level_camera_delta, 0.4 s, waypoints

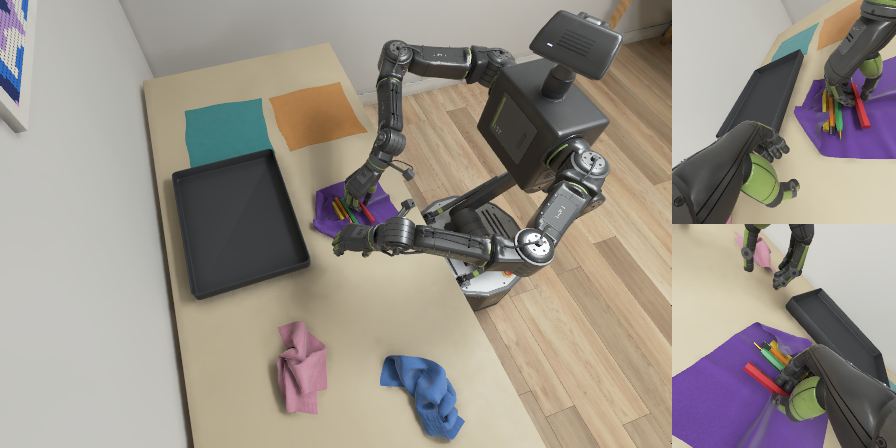R 83 1030 701, 2 100 0, -81 1 -59, 10, tips 15 33 125, 21 59 125, 4 58 125, -13 55 122, -27 55 109. L 58 963 513, 0 100 1, 86 1 -50, 39, tips 15 -20 124, 21 -74 126, 4 -74 125, -13 -74 122, -28 -77 109. Base. Camera 1835, 0 85 52, 100 0 0

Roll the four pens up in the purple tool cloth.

R495509497500499501490t501511497i499493498m500496498r501498499l500499500 L500500500500500500499t500500500i500501500m500500500r500500500l500500500 B500500500
